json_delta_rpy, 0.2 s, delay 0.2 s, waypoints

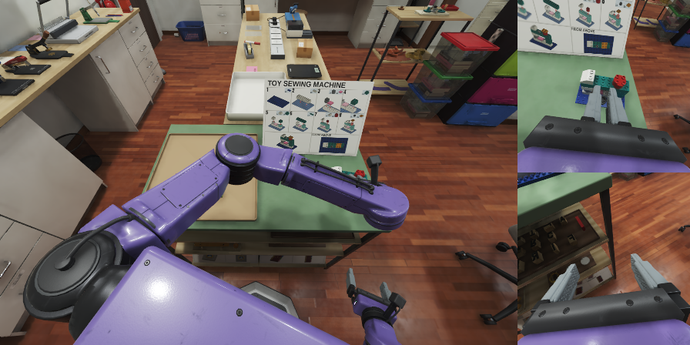R 336 -260 719, 82 0 -57, 0 -100 0, 94. L 556 -118 925, 78 15 -61, 18 -98 0, 15. Base. Head 23 54. Camera 117 28 1435, 54 23 -81, 39 -92 0

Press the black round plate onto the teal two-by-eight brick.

{"right": {"position": {"x": -0.1, "y": 0.4, "z": 0.3}, "rotation": {"roll": 0.1, "pitch": -0.2, "yaw": 0.0}}, "left": {"position": {"x": 20.7, "y": 4.2, "z": -8.3}, "rotation": {"roll": 0.0, "pitch": 0.0, "yaw": -0.1}, "grip": 0.01}, "base": {"forward": -0.2, "left": 0.0, "turn_left": 0.0}, "head": {"pan": -0.3, "tilt": -0.2}}
